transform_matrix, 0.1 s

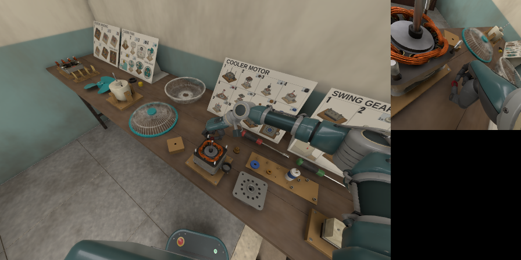R 541 16 20, -1 1 -100, 3 100 1, 6, tips 18 31 107, 18 61 109, 6 44 64, -10 41 58, -22 41 53. Base. Camera 130 13 560, 63 13 -76, 20 -98 0
matrix: -0.999 0.033 -0.005 0.541 0.033 0.999 0.014 0.016 0.006 0.013 -1.000 0.020; gripper: 0.006; thumb: 0.018 0.031 0.107; index: 0.018 0.061 0.109; middle: 0.006 0.044 0.064; ring: -0.010 0.041 0.058; little: -0.022 0.041 0.053
base: 0.000 0.000 0.000

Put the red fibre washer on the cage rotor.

matrix: -0.999 0.032 -0.007 0.541 0.032 0.999 0.013 0.016 0.007 0.013 -1.000 0.056; gripper: 0.000; thumb: 0.018 0.035 0.105; index: 0.019 0.056 0.106; middle: 0.006 0.045 0.065; ring: -0.010 0.043 0.057; little: -0.021 0.042 0.052
